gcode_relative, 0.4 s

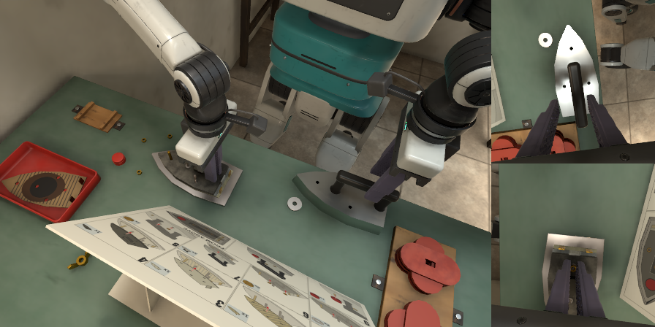R 431 -81 38, 0 0 -100, 100 10 0, 10. L 325 210 120, 0 -1 -100, -99 -13 0, 46. Base. Camera 666 118 580, -46 -24 -86, -52 85 4

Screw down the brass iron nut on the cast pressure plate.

T1 G91 G1 X0.2 Y0.1 Z-0.2 A0.0 B0.0 C-12.6 S24.4
